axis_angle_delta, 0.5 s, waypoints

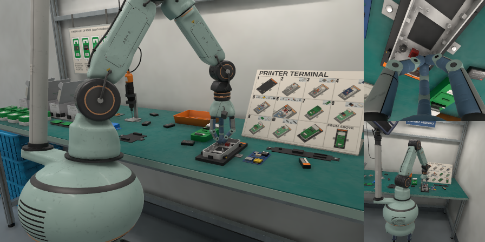R 329 -224 836, 0 0 -100, 0 100 0, 1, tips 0 -7 146, 8 4 146, -8 4 146. Base. Camera -577 -651 1172, 81 54 -25, 55 -84 -4

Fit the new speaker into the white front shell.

position: 0.0 0.0 0.0; gripper: 1.1; thumb: 0.0 -0.5 -0.1; index: 0.4 0.3 0.0; middle: -0.5 0.3 0.0
base: 0.0 0.0 0.0
